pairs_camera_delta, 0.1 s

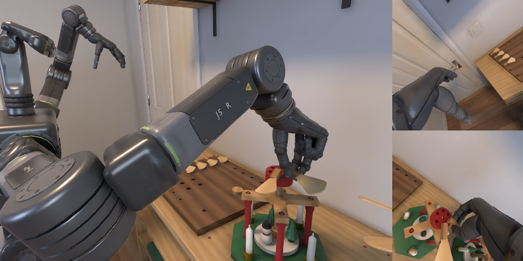R 195 79 461, 8 97 22, 90 -17 41, 8, tips 15 34 124, 24 58 125, 7 56 126, -10 43 56, -22 42 51. L -377 -283 1004, 4 96 27, -86 17 -49, 96, tips 15 12 123, 21 -106 124, 4 -106 125, -13 -107 122, -28 -104 102. Base. Camera 437, -4 -96 -27

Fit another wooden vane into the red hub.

R: position x=-6 y=+2 z=-1 rotation rx=+0.0 ry=+9.6 rz=+2.7 grip=-8 thumb thumb_x=+0 thumb_y=+11 thumb_z=-3 index index_x=+0 index_y=-3 index_z=-1 middle middle_x=-1 middle_y=-7 middle_z=-3 ring ring_x=+0 ring_y=-1 ring_z=+0 little little_x=+0 little_y=+0 little_z=+0 | L: position x=+0 y=+0 z=+0 rotation rx=-0.1 ry=+0.0 rz=+0.0 | base forward=+0 left=+0 turn_left=+0.0
